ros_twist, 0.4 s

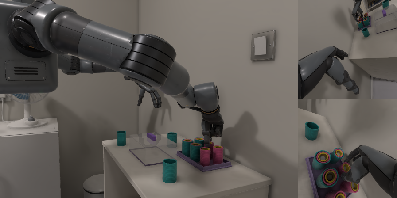R 645 -221 64, 0 0 -100, 88 48 0, 19, tips 16 21 123, 25 67 125, 6 45 64, -13 42 57. L 659 283 150, -1 1 -100, -50 87 1, 96, tips 17 13 122, 29 -106 123, 6 -107 125, -18 -107 121. Camera 26 -845 319, 49 87 -10, 87 -49 1

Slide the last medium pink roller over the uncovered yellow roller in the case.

right_twist: {linear: {x: -0.001, y: 0.000, z: 0.016}, angular: {x: 0.00, y: 0.00, z: 0.00}}
right_gripper: {position: 0.026}
right_thumb: {thumb_x: 0.001, thumb_y: -0.017, thumb_z: 0.000}
right_index: {index_x: 0.002, index_y: 0.019, index_z: 0.001}
right_middle: {middle_x: 0.000, middle_y: 0.000, middle_z: 0.005}
right_ring: {ring_x: 0.000, ring_y: 0.001, ring_z: 0.004}
left_twist: {linear: {x: 0.000, y: 0.000, z: 0.000}, angular: {x: 0.00, y: 0.00, z: 0.00}}
left_gripper: {position: 0.096}
left_thumb: {thumb_x: 0.000, thumb_y: 0.000, thumb_z: 0.000}
left_index: {index_x: 0.000, index_y: 0.000, index_z: 0.000}
left_middle: {middle_x: 0.000, middle_y: 0.000, middle_z: 0.000}
left_ring: {ring_x: 0.000, ring_y: 0.000, ring_z: 0.000}
